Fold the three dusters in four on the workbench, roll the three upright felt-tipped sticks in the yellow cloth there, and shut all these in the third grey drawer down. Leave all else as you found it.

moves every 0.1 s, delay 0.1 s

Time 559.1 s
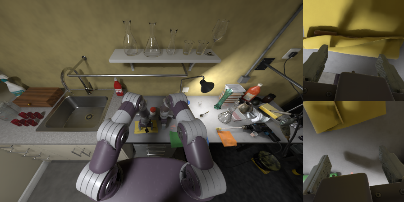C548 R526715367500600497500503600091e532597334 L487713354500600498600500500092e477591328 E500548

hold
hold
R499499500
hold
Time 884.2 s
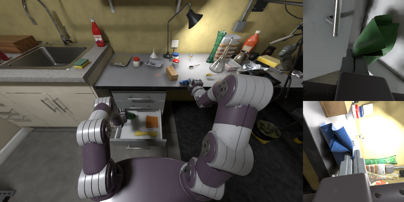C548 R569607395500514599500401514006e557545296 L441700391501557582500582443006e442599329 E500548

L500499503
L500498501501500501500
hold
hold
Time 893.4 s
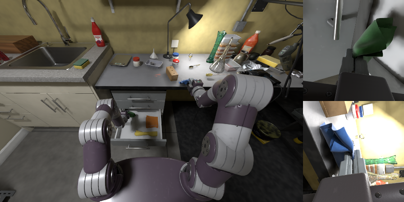C548 R569607395500514599500401514006e557545296 L441700394501553585499585447006e442602329 E500548

L500508498
L500511497499500500500
L500514495497500500500
L500515489495500500500
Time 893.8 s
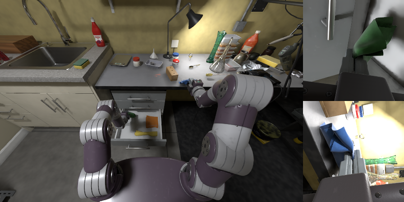C548 R569607395500514599500401514006e557545296 L441704393501553585499585447006e442605330 E500548

L500514483492500500500
L500513479490500500500
L500512478489500500500
L500512479489500500500
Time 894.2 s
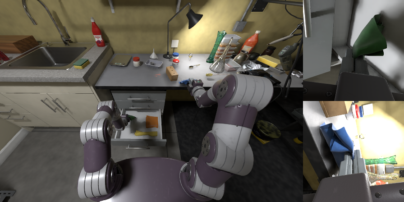C548 R569607395500514599500401514006e557545296 L441710387501562578499578438006e442606330 E500548

L500511481490500500500
L500510482490500500500
L500509481489500500500
L500509481489500500500
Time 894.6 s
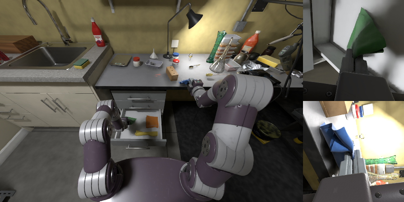C548 R569607395500514599500401514006e557545296 L441716378501574567499567426006e441604329 E500548

L500509482490500500500
L500508482491500500500
L500507483492500500500
L500505487493500500500
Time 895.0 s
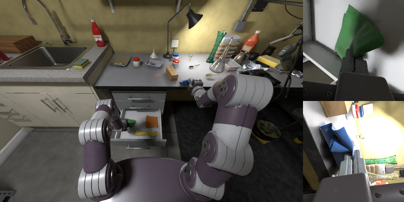C548 R569607395500514599500401514006e557545296 L441720370501583555499555417006e441603329 E500548

L500504491495500500500
L500502495
hold
L500499499
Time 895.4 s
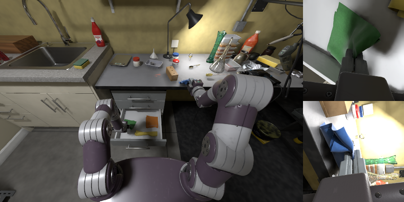C548 R569607395500514599500401514006e557545296 L441722366501587549499549413006e441603329 E500548

hold
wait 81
L500500497498500500500
L501501494496500500500
L502502491494500500500
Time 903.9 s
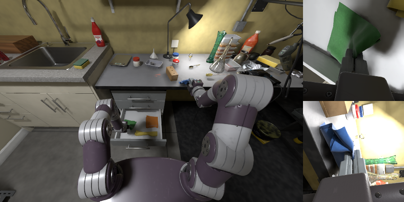C548 R569607395500514599500401514006e557545296 L441722365501588548499548412006e441603330 E500548

L502504490493500500500
L502506491494500500500
L501508492495500500500
L500509495496500500500
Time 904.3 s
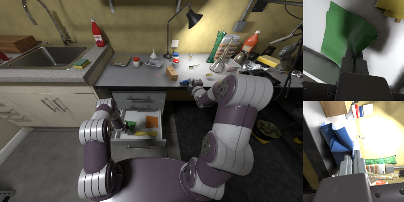C548 R569607395500514599500401514006e557545296 L442724362501592540499540408006e442602330 E500548

L500510497
L498509499
L497507501
L496504502
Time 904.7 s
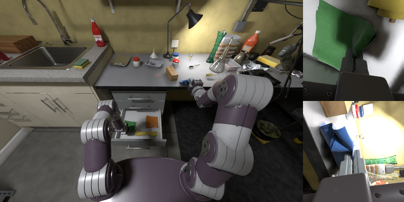C548 R569607395500514599500401514006e557545296 L441729360501593536499536407006e442606331 E500548

L496503502
L498501501
hold
hold
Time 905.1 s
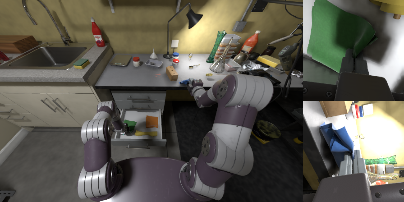C548 R569607395500514599500401514006e557545296 L440731361501593536499536407006e441608331 E500548

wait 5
L500499500500500500512
L500498501500500500526
hold
L500497500500500500536
L500496498499500500500
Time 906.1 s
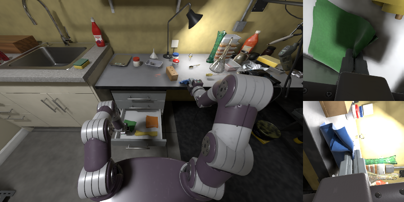C548 R569607395500514599500401514006e557545296 L440730362501593536499536407006e441608331 E500548

L500494496498500500530
L500491493496500500500
L500487491494500500500
L500481492494500500500
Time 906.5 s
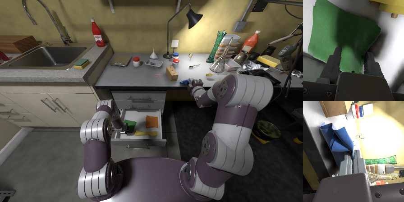C548 R569607395500514599500401514006e557545296 L440728360501594533499533406044e441605330 E500548

L500475494496500500504
L500467496499500500500
L499461499503500500500
L498459501507500500500
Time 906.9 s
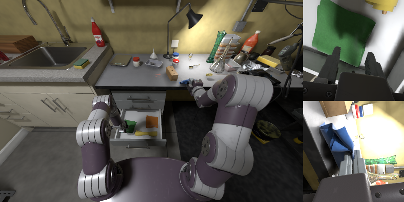C548 R569607395500514599500401514006e557545296 L440717357500596528499528404048e441593328 E500548

L496460502509500500500
L495464504511500499500
L496471504511500499503
L497483503507500500500
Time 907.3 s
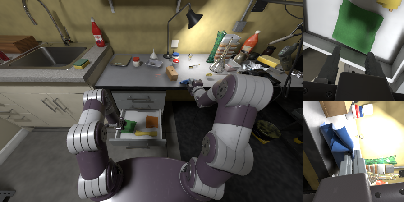C548 R569607395500514599500401514006e557545296 L438700359501591540499540409048e440579322 E500548

hold
R500499499 L500499500
hold
hold
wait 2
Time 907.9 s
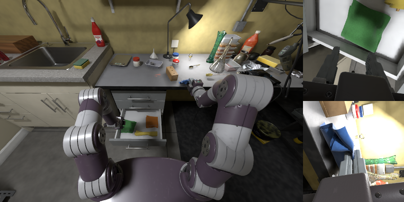C548 R569607395500514599500401514006e557545296 L438696359501589546499546411051e439576320 E500548

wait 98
R500500491497500500500 L499498499
R500501482494500500500 L498497499500500500503
R499503473492500500500 L496495499
R499505468489500500500 L495494500501500500503
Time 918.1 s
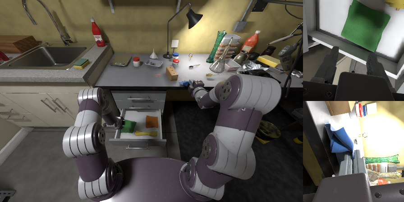C548 R569607390501520598500402520006e556543292 L437695359501589546499546411054e439576320 E500548

R499508465487500500500 L494494500501501500500
R499510465487500500500 L494494499501501500504
R497512469488500500500 L494493499501501500500
R496514474488501500500 L494493498501501500503
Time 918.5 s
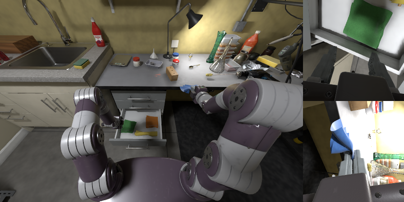C548 R569611375501537593500407537006e554538280 L435693359502588547498547412062e437574319 E500548

R490518478488501500500 L494494498
R483522481489500500500 L494493499501500500504
R477525483490500500500 L495493498
R472527485490500500500 L495493498501501500503
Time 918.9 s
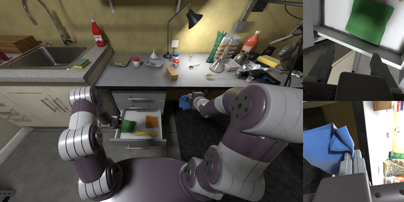C548 R563620366502551586501414551005e551536275 L432690359502588548497548412069e435572317 E500548

R469528488491499500500 L495494498
R469527491493499500500 L495495498
R470524495495499500500 L496495498
R471522498496499501500 L497495499501501500504
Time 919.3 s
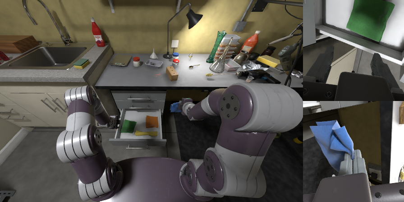C548 R550632362502561579501421561005e548538279 L430688358502587549496549413072e433570315 E500548

R471520500496499501500 L497495499
R470519501497499500500 L497495498
R469519501497499500500 L497496498
R469517502497499501500 L498497499500500500504
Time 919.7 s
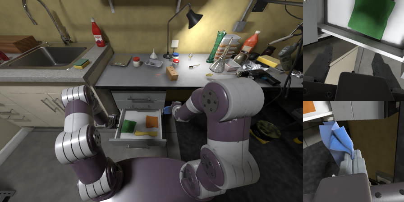C548 R537642363502566575500425566005e542541287 L429686358503587549496549413076e432569314 E500548

R469517503 L498496499
R469517504498499501500 L498496499
R469517504498500500500 L498497499501501500500
R468517504498500500500 L498497499
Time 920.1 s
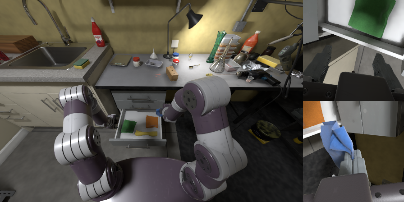C548 R523650365501569573500427569005e533546295 L428685357503587549496549413080e432567313 E500548

R468517504 L498496498
R469517505499500501500 L498496498500500500504
R469517505499500501500 L498496499
R469517505 L498496499501500500506
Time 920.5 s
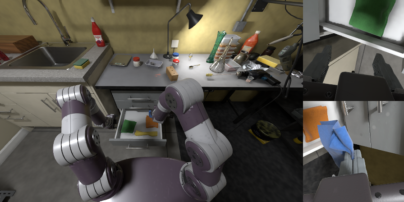C548 R509658367502570571501429570005e523553301 L427684357503587550495550414084e431567312 E500548

R468517504499499501500 L498496499
R467517504 L498496499500501500503
R465517505499499500500 L498496499500501500500
R462517505 L497496498
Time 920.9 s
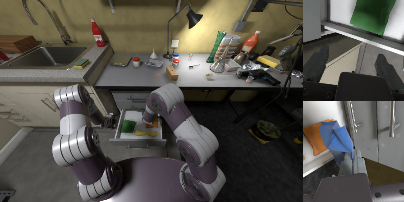C548 R495666369501571570500430571005e512561305 L426682357504586550494551414089e430566311 E500548

R462517505500499501500 L497496498501500500500
R463516506500499501500 L498496498501501500505
R466516507 L499496498
R470517507 L498496499
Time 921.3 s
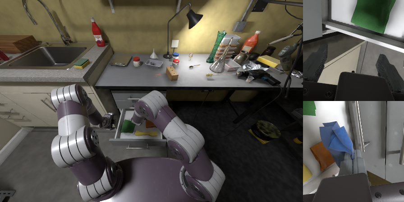C548 R478674372501572569500431572005e501571307 L424681356504586551494551414094e429565310 E500548

R477519508500500501500 L498496499
R484520510 L499497499501500500500
R492521513502500501500
R497522516505501501500
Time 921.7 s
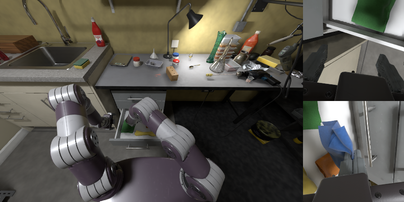C548 R469684376501572569500431572005e494582309 L424680356505585552494552415094e429564309 E500548

R500522519508500501500
R501520520510499500500
R502515517509499500500
R502511512507500501500
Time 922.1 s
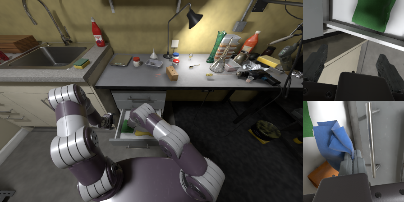C548 R469694384502564577500423564005e492595313 L424680356505585552494552415094e429564309 E500548

R501505507504500501500
hold
hold
hold
